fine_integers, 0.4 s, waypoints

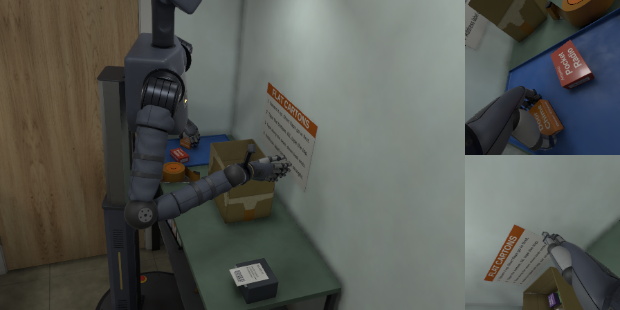R 410 -48 383, 3 100 -4, 95 -4 -32, 30, tips 56 104 74, 27 143 97, 4 154 102, -18 145 98, -40 125 83. L 97 654 30, 0 27 -96, -77 61 17, 67, tips 15 -5 124, 21 -88 126, 4 -87 125, -13 -86 122, -28 -85 109. Base. Camera 224 -1395 1153, 5 87 -50, 100 -1 8
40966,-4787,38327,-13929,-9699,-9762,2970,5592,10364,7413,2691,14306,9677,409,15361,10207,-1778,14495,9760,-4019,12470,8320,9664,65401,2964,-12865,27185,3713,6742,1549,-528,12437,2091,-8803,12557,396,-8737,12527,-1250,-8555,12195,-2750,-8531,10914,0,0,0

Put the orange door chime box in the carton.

40975,-4796,38322,-13930,-9700,-9761,2965,5653,10400,7437,2697,14303,9682,390,15363,10207,-1784,14492,9765,-4019,12488,8324,9664,65451,6070,-12866,27187,3715,5161,1542,-1936,12433,2089,-7855,12557,401,-8139,12522,-1251,-8270,12196,-2751,-8330,10907,-1,1,-2
